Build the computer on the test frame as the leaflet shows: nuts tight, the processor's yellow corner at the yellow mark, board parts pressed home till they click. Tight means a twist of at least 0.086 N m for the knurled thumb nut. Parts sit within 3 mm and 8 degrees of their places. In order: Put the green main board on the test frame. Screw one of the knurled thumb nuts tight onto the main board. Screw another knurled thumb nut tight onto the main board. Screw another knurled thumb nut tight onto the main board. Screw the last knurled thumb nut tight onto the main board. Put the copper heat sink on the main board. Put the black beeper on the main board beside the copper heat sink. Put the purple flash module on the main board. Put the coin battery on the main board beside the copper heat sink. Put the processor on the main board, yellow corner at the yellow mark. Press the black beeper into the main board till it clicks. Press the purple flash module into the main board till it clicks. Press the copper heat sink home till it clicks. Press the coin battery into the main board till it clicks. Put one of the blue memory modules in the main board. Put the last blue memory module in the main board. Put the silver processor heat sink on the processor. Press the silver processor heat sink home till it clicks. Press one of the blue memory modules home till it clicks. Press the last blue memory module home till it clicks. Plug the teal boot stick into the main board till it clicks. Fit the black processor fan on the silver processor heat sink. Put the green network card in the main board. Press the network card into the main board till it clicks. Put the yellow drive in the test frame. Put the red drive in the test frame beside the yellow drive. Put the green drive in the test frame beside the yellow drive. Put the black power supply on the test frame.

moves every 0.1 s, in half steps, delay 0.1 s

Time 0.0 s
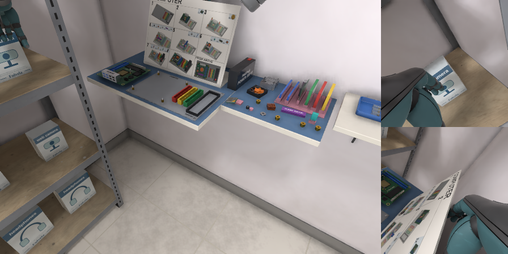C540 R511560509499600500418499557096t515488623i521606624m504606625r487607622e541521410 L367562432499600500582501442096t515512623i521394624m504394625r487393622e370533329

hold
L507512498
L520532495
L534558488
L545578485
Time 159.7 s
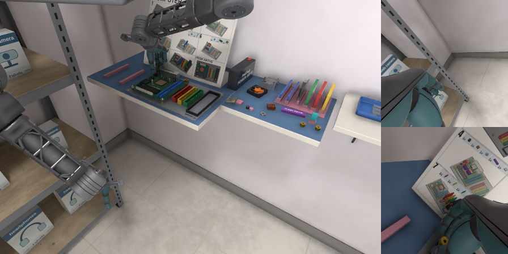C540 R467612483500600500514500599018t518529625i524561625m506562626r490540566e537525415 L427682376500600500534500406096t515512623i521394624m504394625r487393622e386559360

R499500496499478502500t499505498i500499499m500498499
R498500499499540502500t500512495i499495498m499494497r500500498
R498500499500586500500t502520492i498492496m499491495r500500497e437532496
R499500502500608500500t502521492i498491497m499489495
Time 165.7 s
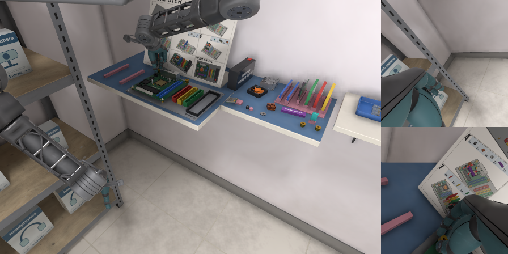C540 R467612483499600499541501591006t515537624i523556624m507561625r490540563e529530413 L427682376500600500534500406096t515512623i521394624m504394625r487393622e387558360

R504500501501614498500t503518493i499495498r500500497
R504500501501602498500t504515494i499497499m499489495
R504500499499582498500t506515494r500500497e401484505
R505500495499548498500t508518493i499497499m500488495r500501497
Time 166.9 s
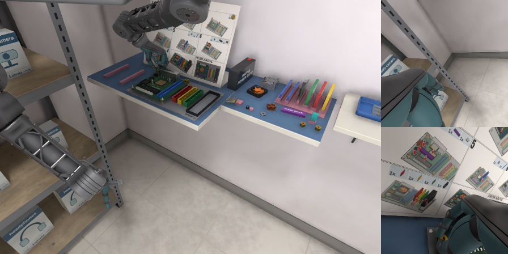C540 R467611484500600500590500543008t515537623i524556623m506564625r490542558e506531414 L427682376500600500534500406096t515512623i521394624m504394625r487393622e387558360

R504500499500414500500t500498500e605498503
R502500499500392500500m501500500
R501500498500382500500e619474504
R499500496499382502500t499497501i499500502m499495500r500499508
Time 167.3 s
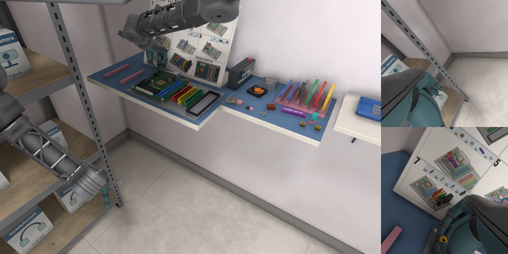C540 R467612484501600500542500591013t516534623i524559624m507565625r490542558e528529414 L427682376500600500534500406096t515512623i521394624m504394625r487393622e387558360

R500500494499394502500m499495500e588460505
R500500494499418502500i500498501m499495500
R499500496499478502500m500495500r500500502
R499500498500540500500t500507499i500497499m500497499
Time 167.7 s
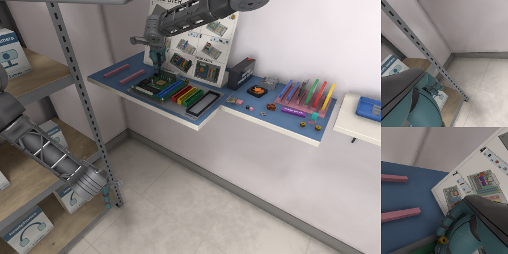C540 R468612483500600500493500600012t515531624i524558625m506560626r490541566e539523415 L427682376500600500534500406096t515512623i521394624m504394625r487393622e387558360

R496502499500586500500t501517495i498493498m500493497r500500497e437534496
R500502500500608500500t503526490i497488495m499489494
R502500501500616500500t503525489i498489495m499487493r500500497
R504502499501614498500t503518493i499493497m499489495e383516498
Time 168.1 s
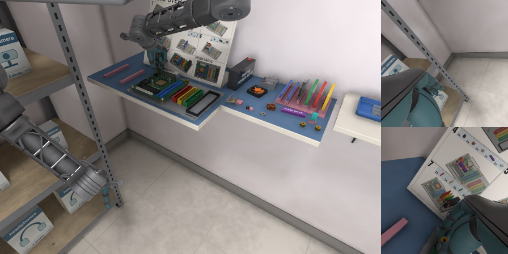C540 R467612484499600500559501581005t513537623i523553624m506561626r490541563e523531414 L427682376500600500534500406096t515512623i521394624m504394625r487393622e387559360

R507502498499602498500t503505499i500499500m500496499r500500501
R505500497499576498500t503497501i500503501m501501500
R505500497499518498500t504496501i500506501m501502500
R505502495501456498500t502495500m500502499
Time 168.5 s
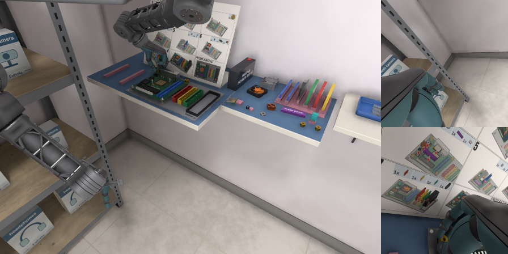C540 R467611484500600500591500542009t514535624i524555624m506563626r490541564e506531414 L426682376499600500534500406096t515512623i521394624m504394625r487393622e387558360

R505502497500412500500t500497500i500504500e607502501
R502500499500390500500i499502500
R499498498500380500500e621474503
R497498495499382502500t501503501i500498501m500495500r500500502
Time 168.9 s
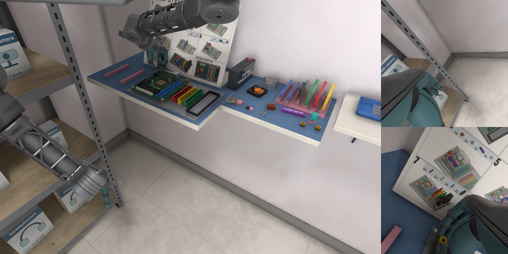C540 R468612483501600500542500591015t514532624i523559625m506564625r490541564e528529414 L427682376500600500534500406096t515512623i521394624m504394625r487393622e387559360

R497500495499394502500e585460506
R497500495501418502500t501504501m500495500
R499498498501478502500t500504499i500498499m500498499
R499498498499540502500t501515494i499494497m500494496r500500498
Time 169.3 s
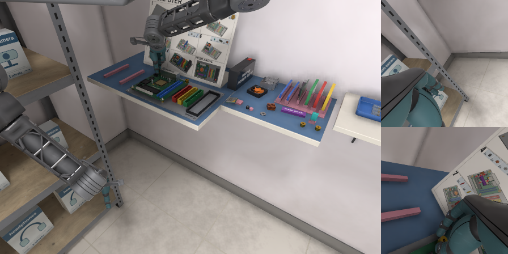C540 R468612483500600500493500600010t515534625i524557625m506560626r490541566e540524415 L427682376500600500534500406096t515512623i521394624m504394625r487393622e386559360

R498500501500586500500t502522490i498490496m500491495r500500497e437532496
R499500502500608500500t502518493i498492497
R503500503501616498500t502518492i498493497m499488494r500500497e391526498
R506500502499614498500t502514495i499498499m499488495r500500497
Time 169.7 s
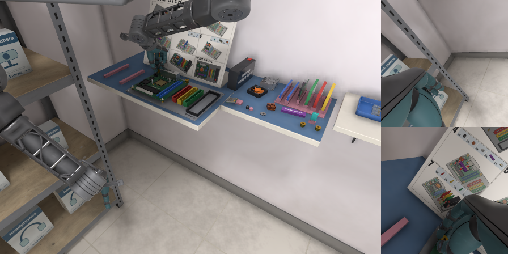C540 R467612483499600500559501581005t513538623i523552623m507562625r490541563e523531414 L427682376499600500534500406096t515512623i521394624m504394625r487393622e387558360

R508500500499602498500t504517493i500498499m499485494
R509502496499582498500t504520492i500498500m499484493r500500497
R508502492499548498500t502520491i499497499m498482491
Ri499498499r500501497
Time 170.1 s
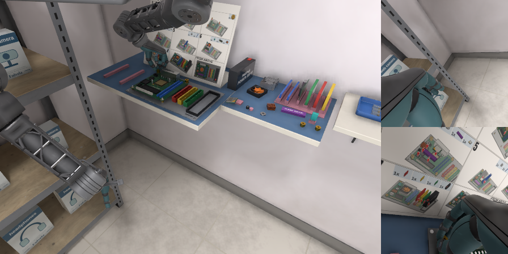C540 R467611484499600500594501535001t515541622i523550623m507563626r490541559e503530414 L427682376499600500534500406096t515512623i521394624m504394625r487393622e387558360

Rt502520491i499497499m499480490
R506510491499500498500t502519491i499493497m501487494r500501498
hold
R504510493
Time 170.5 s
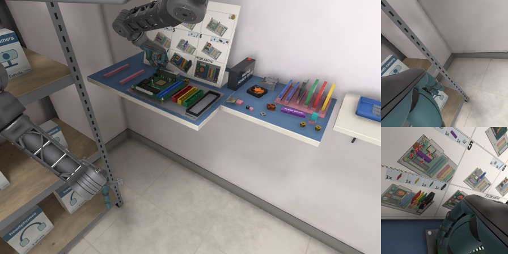C540 R467610484500600500594500533000t516543622i523550623m508560624r490542557e502530414 L427682377500600500534500406096t515512623i521394624m504394625r487393622e387558360

R504510493500494500500t502519491i498494497r500501499
R503510495500470500500t501512495i499499499m498491496r500500502
R505510495498446499500t499498500i501507501m499498499r500499505e568508501
R505510495498456499500t499488503i501512503m500503501r500497507
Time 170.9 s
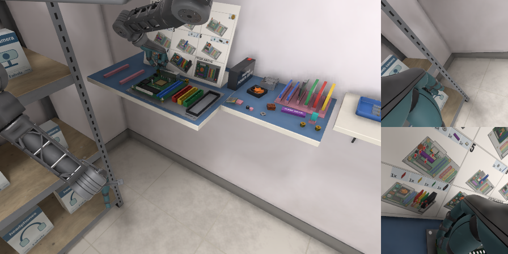C540 R467610484500600501587500549000t517543622i523553623m506560624r490542558e509531414 L427682376500600500534500406096t515512623i521394624m504394625r487393622e387558360

R505510495t498486503i501511502m500504501r500498507
Rt496485503m500505501r500499505
Rt497488502i500503500
Rt499497500m500501500
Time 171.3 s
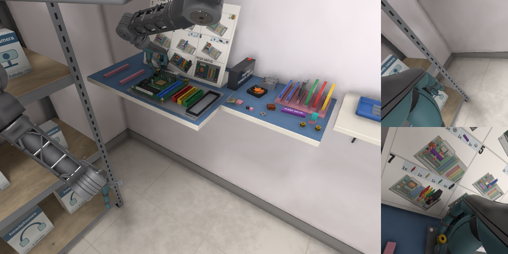C540 R468612483500600500583500556022t515527625i524564625m506564625r490540565e512531414 L427682376500600500534500406096t515512623i521394624m504394625r487393622e387558360

Rt500502500
hold
hold
hold
R500500500500496500500
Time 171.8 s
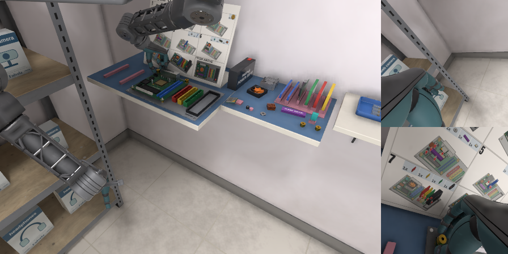C540 R468612483500600500583500556020t515529625i524564625m506564625r490540566e512531414 L427682376500600500534500406096t515512623i521394624m504394625r487393622e387558360

R500500500500478500500
R500500500500454500500
R500500500499430502500
R498500499499412502500e590482503
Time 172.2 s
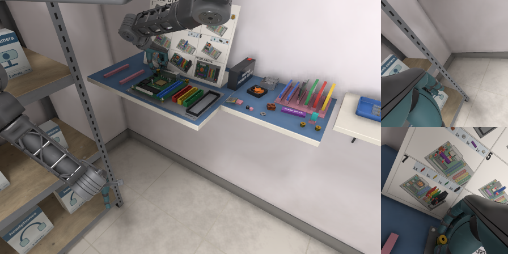C540 R468612483500600500562500578020t515529625i524564625m506564625r490540566e521531413 L427682376500600500534500406096t515512623i521394624m504394625r487393622e387558360

R498498499500404500500
R498498499500404500500t500506500i500495500m500495500e581466505
R499500498499414502500
R499500498499434502500t500506500i500495500m500495500
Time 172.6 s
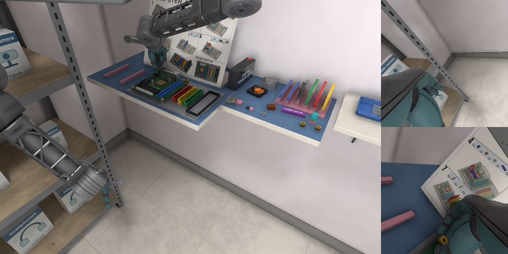C540 R467612483501600500501500600013t515533625i524561625m506561625r490540566e538525414 L427682376500600500534500406096t515512623i521394624m504394625r487393622e387558360

R498500499499486502500t500502499i499500500m500499500
R498500499499538502500t501511496i499496498m500495497r500501499e478512498
R498500501499574502500t502516494i499494498m500493497r500500497
R501500502500590500500t502517493i499492497m499491495
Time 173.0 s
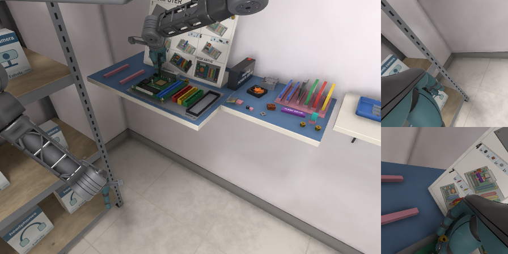C540 R467612483500600499515501599007t515537624i523557624m506561625r490540565e535527414 L427682376500600500534500406096t515512623i521394624m504394625r487393622e387558360

R503500503501598498500t502519493m499489495r500500497e414530498
R504500501501598498500t502515494m499490495
R506500500501588498500t502505499i500499500m500496499r500500501
R506500500501566498500t502498500i500502500m501501500
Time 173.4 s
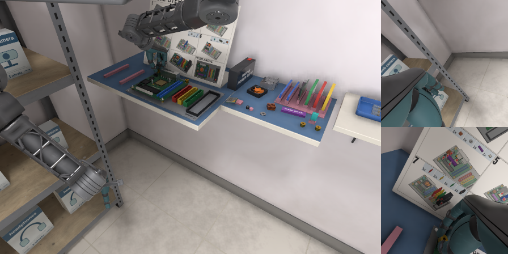C540 R467612483499600500573501568006t512537623i524556624m506561625r490540562e517532413 L427682376500600500534500406096t515512623i521394624m504394625r487393622e387558360

R504500499499514498500t503496500i500504500m501504500e482496504
R504500499501462498500t503497500
R504500499500426500500
R498500499500408500500e595482502
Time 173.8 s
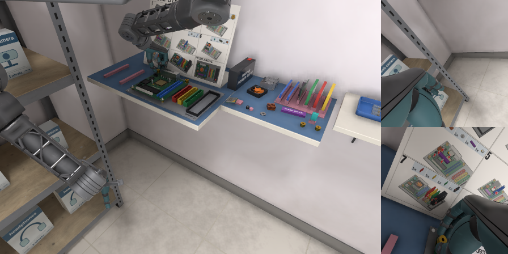C540 R468612483500600500564500577014t515533624i524560624m507564625r490540564e521531413 L427682376500600500534500406096t515512623i521394624m504394625r487393622e387558360

R496500499500400500500
R497498497499400502500t500503501i500499502m500496501r500500503
R497498495499410502500i500499501e569464504
R497498497499432502500t500498500i500497501m499495500
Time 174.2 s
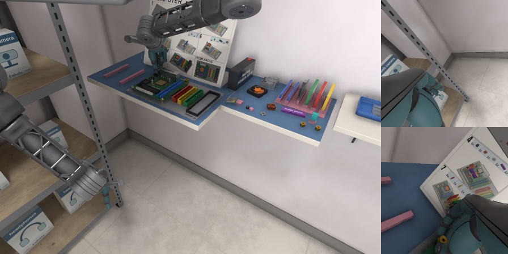C540 R468612483500600500502500600012t515534625i524559626m507562626r490540566e538526414 L427682376500600500534500406096t515512623i521394624m504394625r487393622e387558360

R498498499499482502500t500501499i500499499m499499499
R498500499500534500500t501514495i499494498m499494497r500501498
R498502499500572500500t502524491i498490496m500490495r500500497e450530495
R499500502500590500500t503525490i498489496m500489495
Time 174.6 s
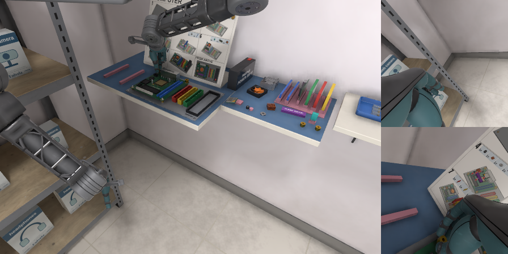C540 R467612483500600499516501599006t515537623i524556624m506560625r490540565e535527414 L427682376500600500534500406096t515512623i521394624m504394625r487393622e387558360

R501500502500598500500t503525489i498489495m499487493r500500497
R504500501501596498500t504525489i498492497m499485493r500500497e407520500
R506502500501586498500t505526488m499484492r500500497
R506500500501570498500t506522491i498496498m500485493r500500497
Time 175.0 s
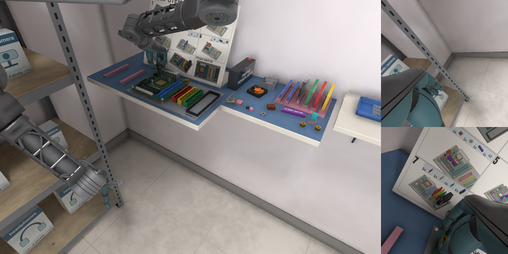C540 R467612483499600500573501568003t511539623i523551623m506561625r490540561e517532413 L427682376499600500534500406096t515512623i521394624m504394625r487393622e387558360

R507502498499540498500t509525489i498496498m499482491
R509502496499514498500t511527487i499497498m498480489r500501497
R509504496t512527487i499497499m498478489
Rt512527487i499496499m500478489r500501498
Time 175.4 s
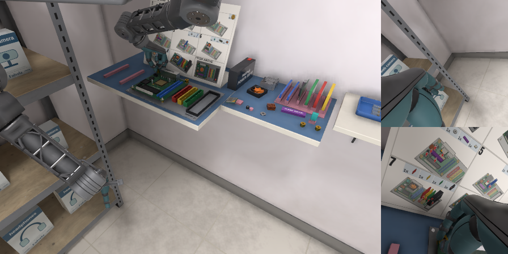C540 R466611483499600500584500554000t514546620i523550622m501557623r490541558e511532413 L426682376499600500534500406096t515512623i521394624m504394625r487393622e387558360

Rt505518491i498493497m505488495r500501499
Rm503487494
R511508505500496500500t501509495i496496498m501490495r500500501
R511508505502486501500t499495502i498505501m501498499r500499505
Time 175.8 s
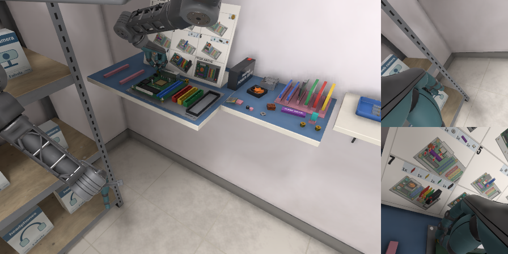C540 R466611483500600499584501554000t516548620i525551623m504559625r490542557e511532413 L427682376500600500534500406096t515512623i521394624m504394625r487393622e387558360

R511508505502464501500t499484504i500511502m502503500
R511506505502438499500t499481505i500513503m503505501r500499506e570494502
R509506504501418498500t499478505i500514503r500499505e588486505
R508506508500406500500t499482503i500515503m504505501e592480504
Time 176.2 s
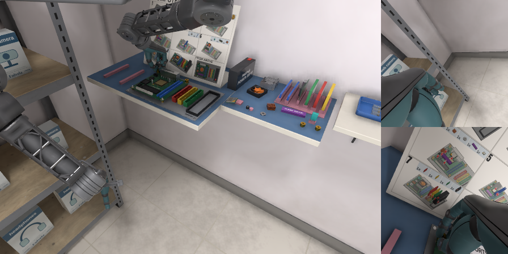C540 R467611482500600500559500581011t515532624i525555623m503560624r490540564e523531414 L427682375500600500534500406096t515512623i521394624m504394625r487393622e387558360

R508506510500406500500t500496500i499515503r500500502e587476500
R506508510502414501500t496505501i498506504m504500502e570472502
R499506504502438501500t491506500i498502501m502504502
R500502494500466500500t497507500
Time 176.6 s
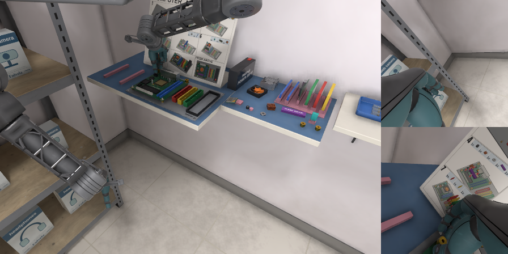C540 R468612483500600500507500600017t516532625i524565627m507561626r490540566e537526414 L427682376500600500534500406096t515512623i521394624m504394625r487393622e387559360

R497500497500486500500t500506498i500495498m499497499
R498500501t501514495i499489497m499491497r500500498
Rt503524491i499485496m499486495r500500497
Rt503530486i498485495m499485493
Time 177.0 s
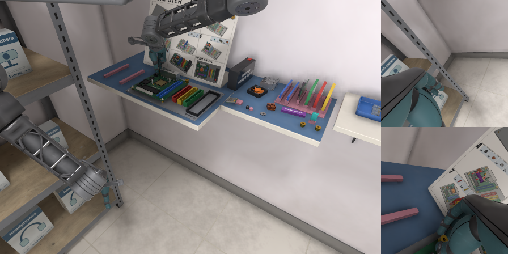C540 R468612483500600500501500600007t516537624i523557624m506560625r490540564e538525414 L427682376500600500534500406096t515512623i521394624m504394625r487393622e387558360

Rt502525489i499491497m499486494r500500497
Rt499519492i499496498m499487494r500500497
R502498501500502500500t500524489i499494497m500484492
R503500503500516500500t500527486i498492496m500482491r500500497
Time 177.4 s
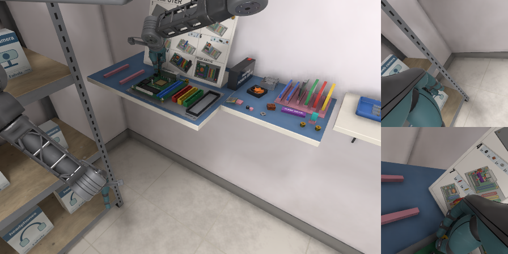C540 R467612483500600500501500600004t517539623i523555623m506560625r490540561e538526414 L427682376500600500534500406096t515512623i521394624m504394625r487393622e387558360

R503500503500532500500
R503500503500546500500t499522490i499495498m498485493r500501497
R503500503500554500500t498520492i499496500m497486494
R504500501500556500500t500522491m497485493r500501498e452514500
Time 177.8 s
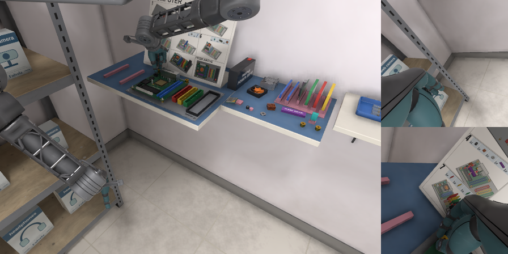C540 R467612483500600500530500595004t515538623i523554623m507561626r490541558e532529413 L427682376500600500534500406096t515512623i521394624m504394625r487393622e387558360

R506500502500556500500t502526488i499495498m498482491r500501499
R508502500499550498500t504526488i499496498
R508502500499542498500t505525489m499483492r499501499
R508500500501526498500t505523490i499498499m500482491r499501499
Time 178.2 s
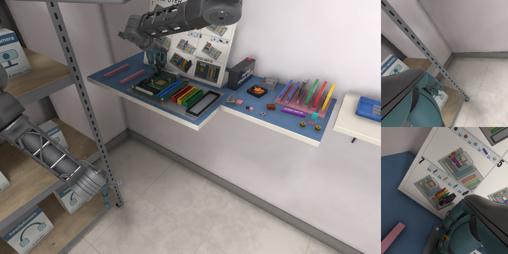C540 R467612483500600500561500579003t512539623i523552623m505561626r490542556e522532413 L426682376499600500534500406096t515512623i521394624m504394625r487393622e387558360

R508500500501512498500t506524490m500481491
hold
Rt507523491i499499500m498483492
R508500500500502500500t507520492i499500500
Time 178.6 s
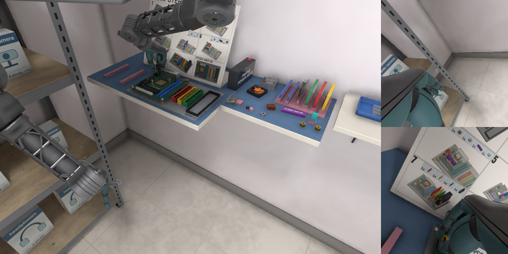C540 R467612483500600500565500576003t512539623i524552623m507562626r489543556e520532413 L427682376500600500534500406096t515512623i521394624m504394625r487393622e387558360

R510502501500516500500t507519493m498484493
R510502501500532500500t507517494i499501500m499485493
R510502501498542499500t507516494
R511502499498540499500t508516494i500502501m500486494e459496506
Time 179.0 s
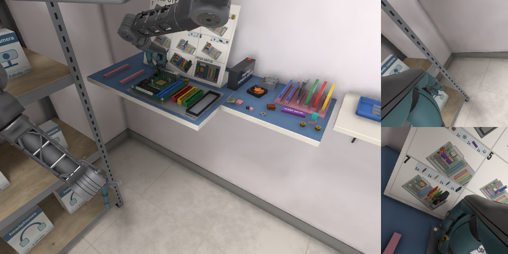C540 R467612484499600500578500563005t513538624i523554624m505561626r489543556e514532413 L426682376499600500534500406096t515512623i521394624m504394625r487393622e387558360

R509502496499526498500i499499500m500485493
Rt503518493i499496499m500485493
Rt501520492m500484492
hold
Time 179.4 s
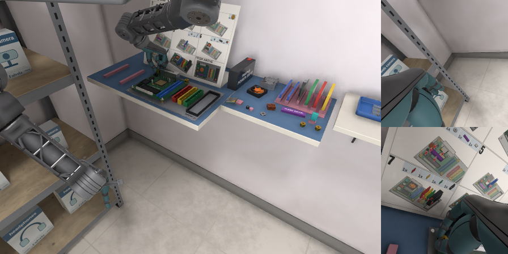C540 R467612484500600500584500554004t518538624i524554624m507560626r489543556e511532413 L427682376500600500534500406096t515512623i521394624m504394625r487393622e387558360

R507502496500504500500t500519493
R507502496500516500500
R507504496498528499500t500517493i499498499m499485493
R505504495498534499500t500516494i499500500m499487494
R506504493498532499500t500514495i500502501m498488495e462488504
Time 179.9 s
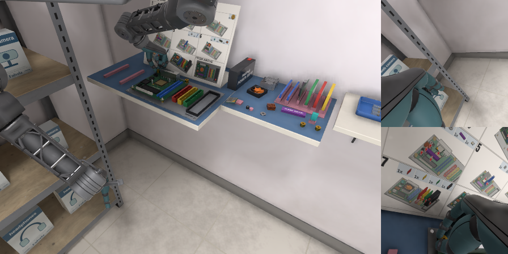C540 R467612484499600500591500542004t516537624i523553624m508560626r489543556e505531413 L427682376499600500534500406096t515512623i521394624m504394625r487393622e387558360

R506504493499520498500t501513496e476488506
Ri500502501
Rt502512496i500503500m500488494
Rt502510497m500489495
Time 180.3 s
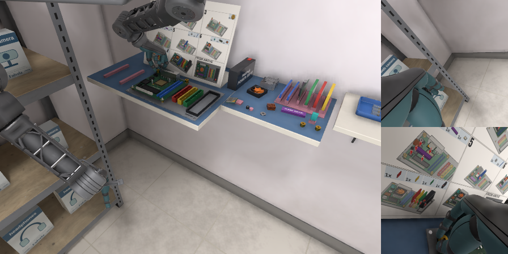C540 R467612484500600500595500531005t515537624i524554624m505560626r489543556e501529414 L427682376500600500534500406096t515512623i521394624m504394625r487393622e387558360

R508504494498496499500t501507498m500492497
R507502498500468500500t499503499i500497500m499499500
R507502498500440500500t498500500i500497500m499504502
R507502496500432500500t498498500i500499500m500506501
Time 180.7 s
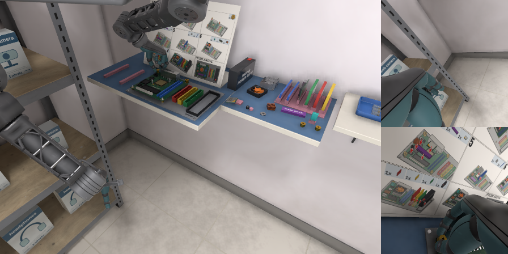C540 R468612483500600500590500544008t517535625i524558625m505558625r489543556e510531414 L426682376499600500534500406096t515512623i521394624m504394625r487393622e387558360

R505502497500436500500t498497499i499502499m500508500
R500500500499424502500t497496499i499505500m501504500r500498504e582488503
R498500499499410502500i499506500m501501500r500499505
R498500499500402500500t499498500i500505500m501499500r501499505
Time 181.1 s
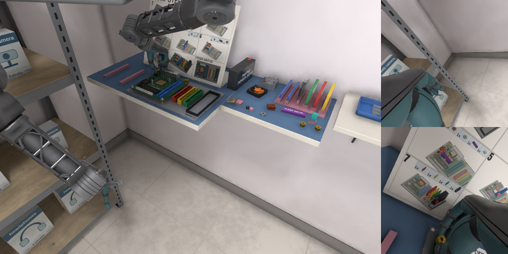C540 R468612483500600500556500583017t515531624i524561625m506565626r489542558e527529414 L427682376500600500534500406096t515512623i521394624m504394625r487393622e387558360

R496500499500402500500t500506500i500496500m500494499r501499507e580466504
R496498499499412502500t501506500i500496500m500494499
R498498499499432502500t501506500m500494500
R498500499499482502500t500502499i500501500m500500499
